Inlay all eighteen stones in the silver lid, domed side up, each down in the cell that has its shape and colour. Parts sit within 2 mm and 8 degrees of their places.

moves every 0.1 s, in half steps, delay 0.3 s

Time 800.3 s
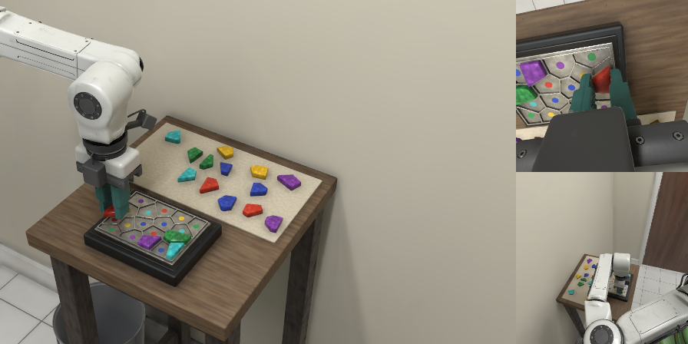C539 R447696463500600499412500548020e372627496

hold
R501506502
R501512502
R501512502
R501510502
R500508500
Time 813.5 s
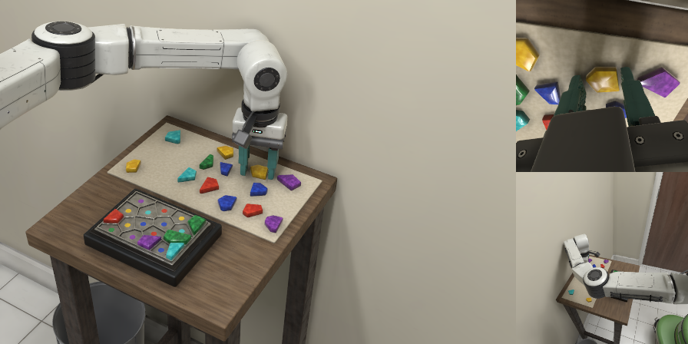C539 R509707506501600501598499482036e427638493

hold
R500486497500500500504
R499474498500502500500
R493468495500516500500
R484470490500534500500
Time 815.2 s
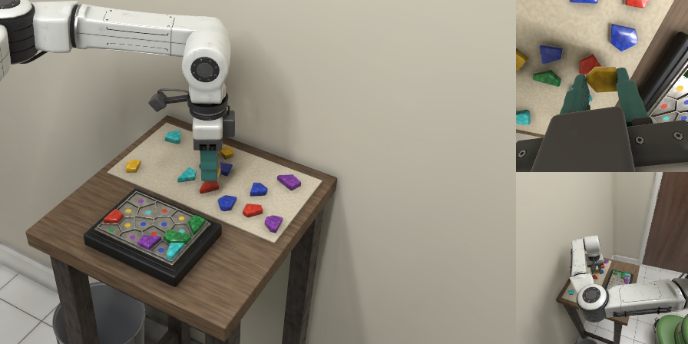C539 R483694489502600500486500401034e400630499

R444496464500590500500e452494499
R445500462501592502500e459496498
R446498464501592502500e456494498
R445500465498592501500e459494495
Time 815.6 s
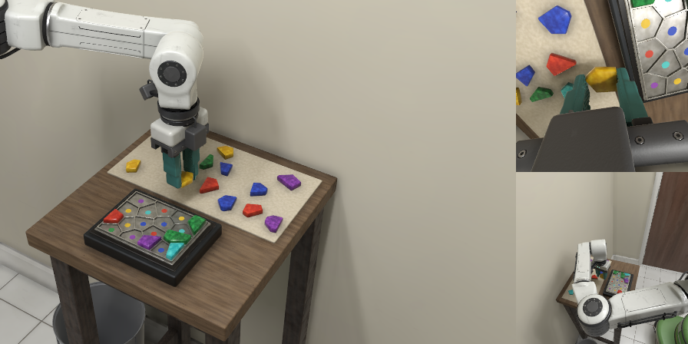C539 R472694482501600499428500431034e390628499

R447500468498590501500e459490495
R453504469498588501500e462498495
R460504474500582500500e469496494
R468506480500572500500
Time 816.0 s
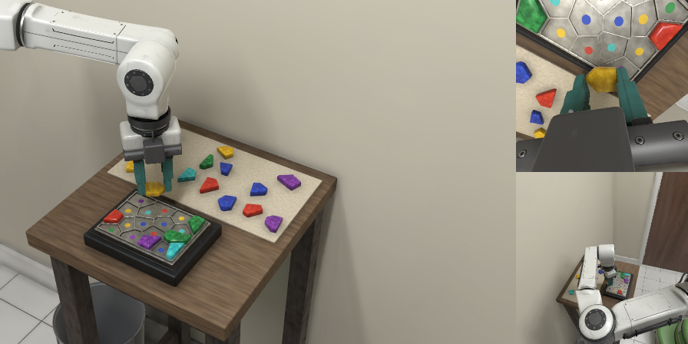C539 R460694474500600499400500490034e381627498

R478508487500552500500
R488508492500534500500
R495506497500518500500
R499502498
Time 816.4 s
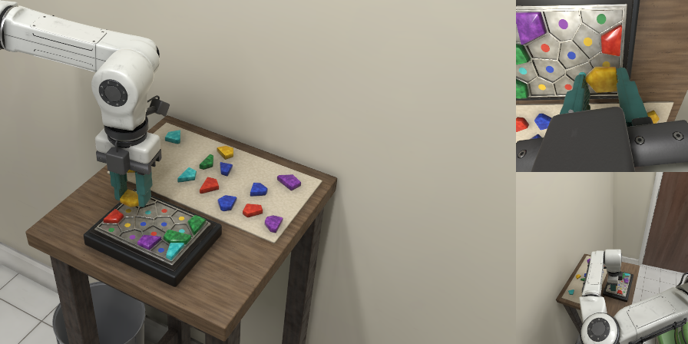C539 R453695470499600499410500543034e376627497

hold
hold
R500504500
R500510500
R502514499
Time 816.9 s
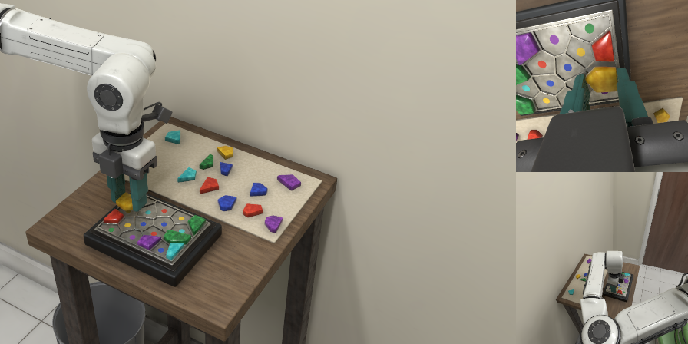C539 R453696469499600499412500548034e376627497

R502512499
R500508500
R500506500500500500510
R500502500500500500503
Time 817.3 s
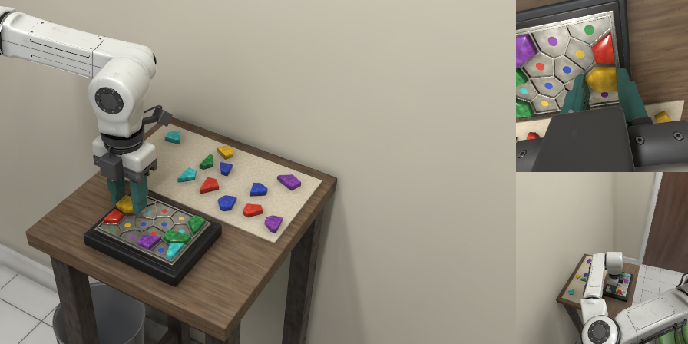C539 R453698469499600499412500548034e376629497

hold
hold
hold
hold
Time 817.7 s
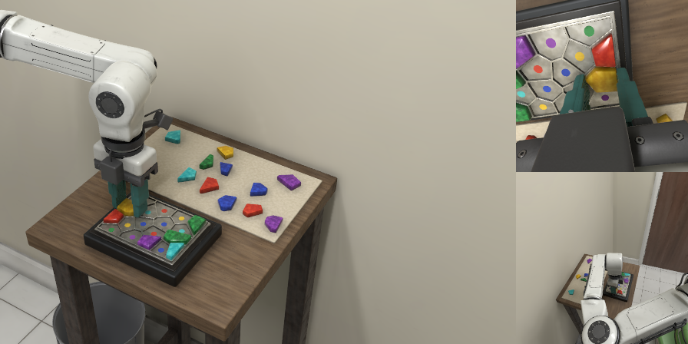C539 R453699469499600499412500548034e376629497

hold
R500488500
R501476502500498500511
R509470514500484500500
R519472529501466502500e511480504
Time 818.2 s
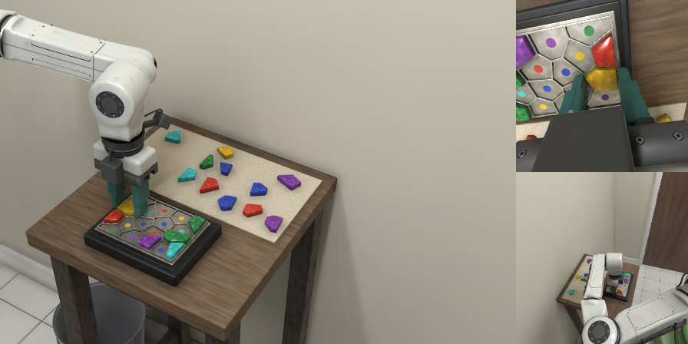C539 R453698469499600499412500548037e376629497

R533482548501446502500e518484506
R544492562502430499500e525496505
R549502574502418499500e528506505
R551510577502410499500e538512505
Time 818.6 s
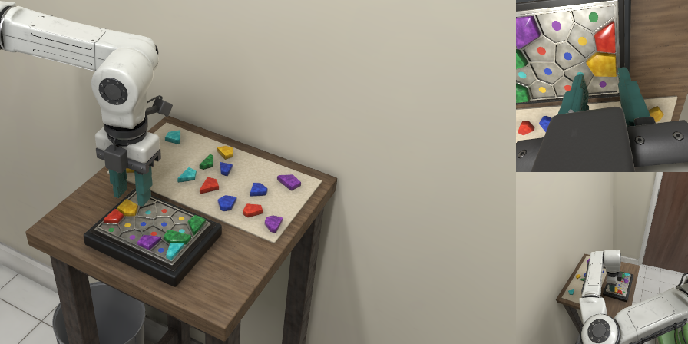C539 R455693473499600499405499532040e378625497

R550514575502408499500e535516505
R545520566502410499500e537520503
R538522554502418499500e531516503
R529522544502430499500
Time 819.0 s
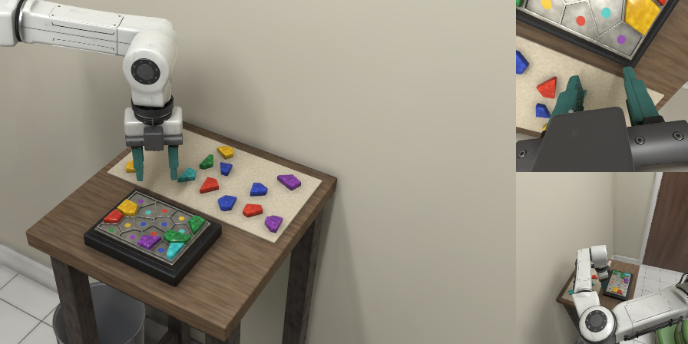C539 R466694489500600499404499472048e385628498

R519518529500448500500
R511514517500466500500
R505508506502484499500
R501504502502494499500
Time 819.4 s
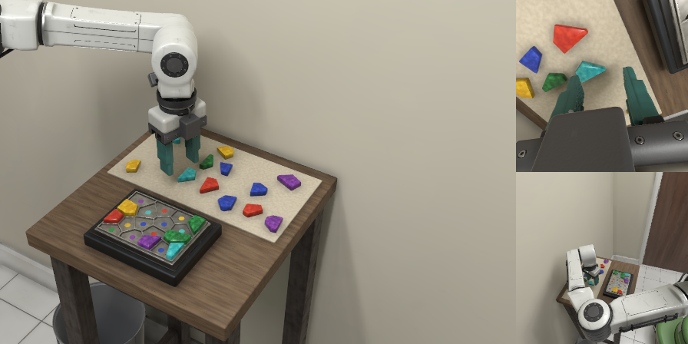C539 R473699500500600500434500425048e391631499

hold
hold
R499498498
R500506500
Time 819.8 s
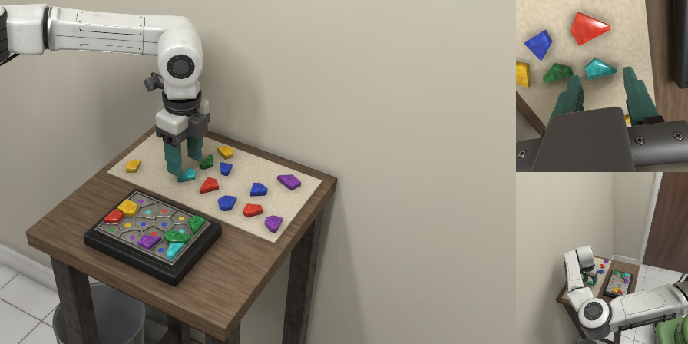C539 R474700502501600500443500418048e392632499

R500522500
R500530500
R500526500
R501516502
hold
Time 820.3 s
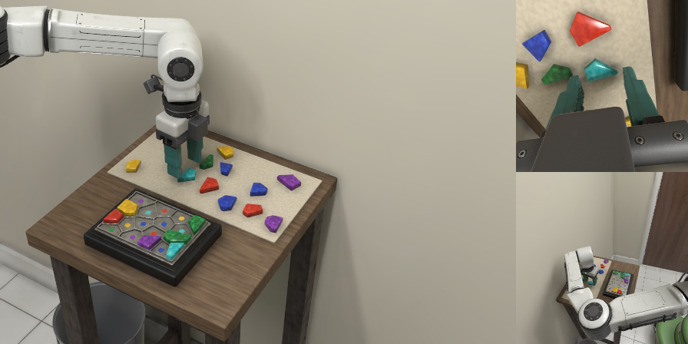C539 R474704501500600500443500418048e392635499

hold
R499498498500500500486
hold
hold
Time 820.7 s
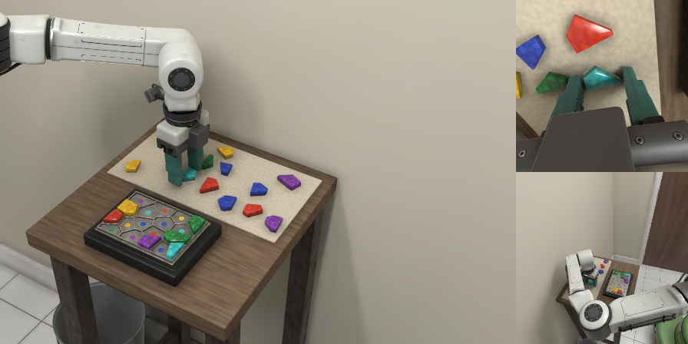C539 R474706502501600500443500418048e392636498

hold
hold
hold
hold
hold
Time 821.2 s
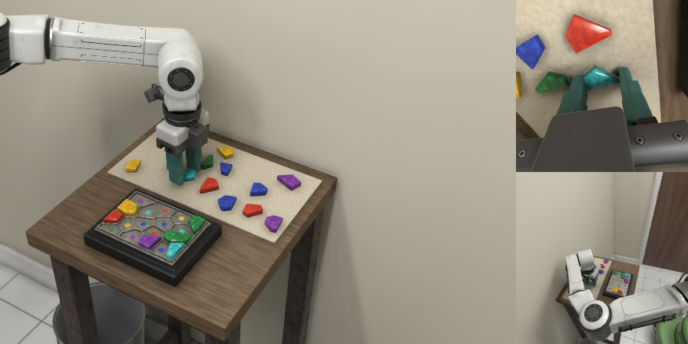C539 R474706502501600500443500418039e392636498

R502488499e504482502
R502474499500498500500e504478502
R501464489501484502500
R499462474500468500500
R503462451500448500500
R503468432500432500500e504484502
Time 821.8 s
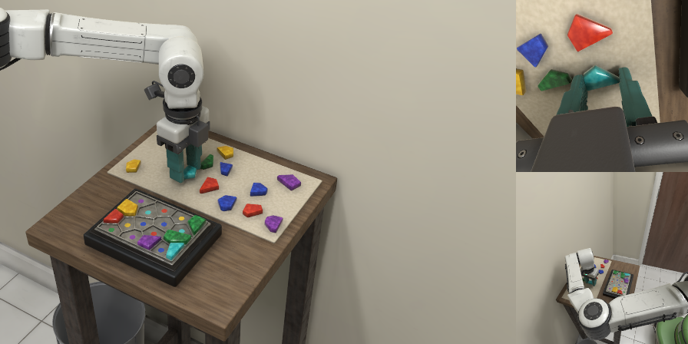C539 R474703501500600500444500417039e392633499

R504474418500422500500e514486501
R505478412500414500500e521494500
R505484410497410500500e526502499
R504490408497410500500e533502499
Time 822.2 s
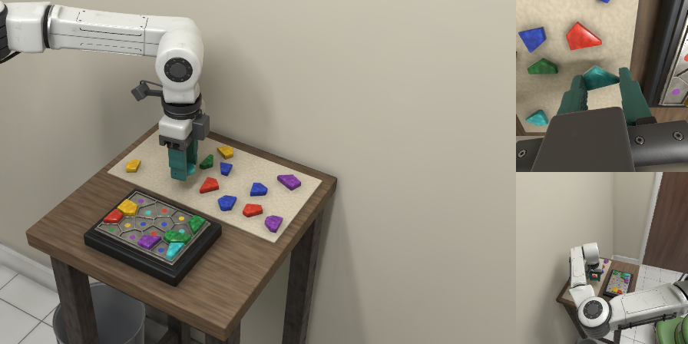C539 R475696490500600501482501402039e393630499

R505494412500410500500e534502500
R504498418500412500500e536508499
R503502432500420500500e534514497
R502506446500430500500e527514498
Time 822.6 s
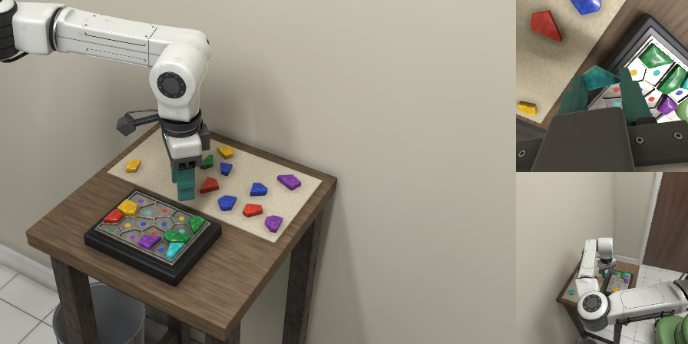C539 R476693471500600500545500411039e399630499

R503510463499448498500e519512497
R500510479499466498500
R499508490500484500500
R500502497500494500500
